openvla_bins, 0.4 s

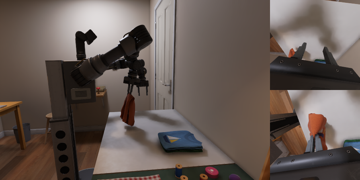R -41 29 1066, -18 97 17, 98 16 11, 5. L 72 39 1330, 5 98 -17, 100 -6 -6, 58. Base. Camera 468, -2 -98 -18

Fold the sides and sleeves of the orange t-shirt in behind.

129 130 129 128 128 128 12 128 128 128 128 128 128 135 128 128 128
